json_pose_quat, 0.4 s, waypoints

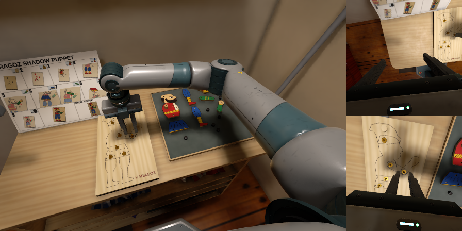R 556 42 62, 0 0 -100, 0 -100 0, 30. L 529 410 296, 0 0 -100, 0 -100 0, 128. Base. Head -16 49. Camera 131 -19 602, 63 -18 -75, -28 -96 0
{"right": {"position": [0.556, 0.042, 0.062], "rotation": [0.001, 1.000, 0.000, 0.001], "gripper": 0.030}, "left": {"position": [0.529, 0.410, 0.296], "rotation": [0.000, 1.000, 0.000, -0.001], "gripper": 0.128}, "base": [0.000, 0.000, 0.000], "head": [-0.279, 0.849]}

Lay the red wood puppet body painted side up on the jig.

{"right": {"position": [0.641, -0.084, 0.072], "rotation": [0.001, 1.000, -0.001, -0.001]}}
